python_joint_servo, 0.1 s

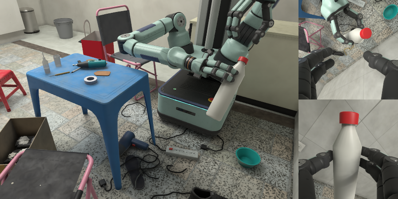R joints 24 91 73 105 28 -9 -72, 594 276 645, 24 97 0, 74 -18 65, 53, tips 0 -42 176, 15 33 178, -15 33 178. L joints -4 8 4 88 -44 83 -60, 587 283 810, 28 -6 -96, -66 71 -24, 70, tips 0 47 176, 15 -45 178, -15 -45 178. Torso joints 79. Camera 1383 370 1011, -72 -43 -54, -52 86 2
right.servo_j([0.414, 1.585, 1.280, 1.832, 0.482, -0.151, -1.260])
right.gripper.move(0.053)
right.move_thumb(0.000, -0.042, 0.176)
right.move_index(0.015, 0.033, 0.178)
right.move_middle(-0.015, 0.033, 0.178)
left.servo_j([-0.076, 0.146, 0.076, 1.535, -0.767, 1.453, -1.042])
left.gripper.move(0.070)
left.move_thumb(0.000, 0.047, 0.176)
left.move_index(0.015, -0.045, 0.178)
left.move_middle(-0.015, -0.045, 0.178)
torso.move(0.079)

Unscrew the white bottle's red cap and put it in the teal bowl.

right.servo_j([0.417, 1.595, 1.289, 1.834, 0.555, -0.159, -1.175])
right.gripper.move(0.038)
right.move_thumb(0.000, -0.007, 0.165)
right.move_index(0.015, 0.006, 0.169)
right.move_middle(-0.015, 0.007, 0.169)
left.servo_j([-0.031, 0.042, 0.085, 1.716, -0.695, 1.285, -1.344])
left.move_index(0.015, -0.046, 0.178)
left.move_middle(-0.015, -0.046, 0.178)
